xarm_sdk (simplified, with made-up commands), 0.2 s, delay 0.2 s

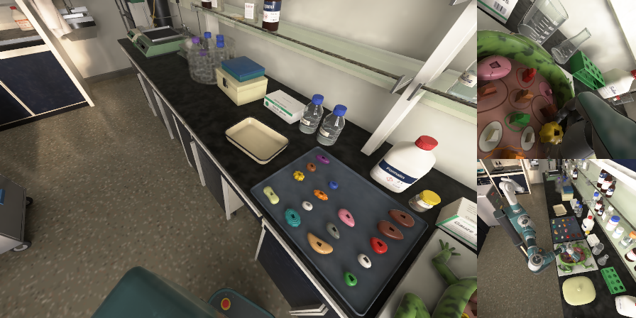R 300 -572 44, -17 -13 -98, 61 -79 0, 21, tips 15 22 125, 15 71 126, 6 45 66, -10 42 59, -22 41 53. Base. Head 27 49. Camera 119 30 602, 58 30 -76, 46 -89 0
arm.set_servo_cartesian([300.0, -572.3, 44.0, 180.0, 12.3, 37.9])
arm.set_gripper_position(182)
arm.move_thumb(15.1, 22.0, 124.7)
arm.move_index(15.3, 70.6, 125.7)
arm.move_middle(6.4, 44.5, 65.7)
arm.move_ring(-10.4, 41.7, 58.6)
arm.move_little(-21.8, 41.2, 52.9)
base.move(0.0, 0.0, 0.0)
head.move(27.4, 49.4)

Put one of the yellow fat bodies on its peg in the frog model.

arm.set_servo_cartesian([299.7, -572.6, 37.1, 180.0, 12.3, 37.9])
arm.set_gripper_position(52)
arm.move_thumb(15.2, 29.3, 123.5)
arm.move_index(16.1, 63.0, 124.3)
arm.move_middle(6.5, 44.6, 65.7)
arm.move_ring(-10.6, 41.9, 58.6)
arm.move_little(-21.3, 40.4, 53.4)
base.move(0.0, -0.1, 0.0)
